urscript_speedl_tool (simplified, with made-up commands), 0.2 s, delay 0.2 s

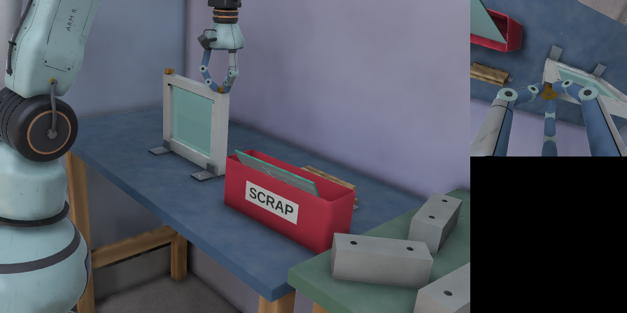R -15 271 1166, 1 100 0, -50 0 87, 19, tips 0 -17 146, 17 5 145, -14 11 145. Base. Camera 512, 2 36 93, 100 -5 0

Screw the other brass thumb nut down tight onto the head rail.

speedl(in_tool([-0.001, 0.003, 0.000, -0.01, 0.00, 0.28]), a=5)
rq_move(248)
set_thumb([0.000, 0.000, 0.000])
set_index([-0.004, 0.008, 0.002])
set_middle([-0.003, -0.012, 0.001])
set_base([0.000, 0.000, 0.00])
